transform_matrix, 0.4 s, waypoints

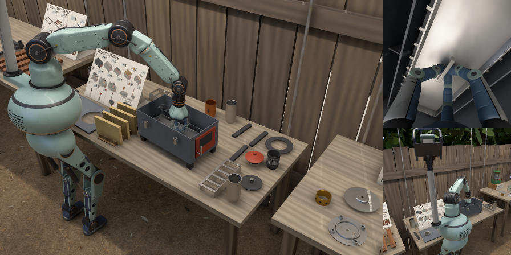R 294 -527 748, -9 0 -100, 99 -7 -9, 4, tips 0 -14 147, 6 6 144, -6 5 144. Base. Camera -925 -1542 1902, 65 49 -58, 61 -79 0
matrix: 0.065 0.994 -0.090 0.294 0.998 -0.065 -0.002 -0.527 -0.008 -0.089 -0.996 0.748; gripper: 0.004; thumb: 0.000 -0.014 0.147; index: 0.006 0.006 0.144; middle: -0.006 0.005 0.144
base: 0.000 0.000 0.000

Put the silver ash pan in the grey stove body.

matrix: 0.065 0.994 -0.090 0.294 0.998 -0.066 -0.003 -0.527 -0.009 -0.090 -0.996 0.739; gripper: 0.000; thumb: 0.000 -0.002 0.141; index: -0.002 0.000 0.139; middle: 0.001 -0.001 0.139
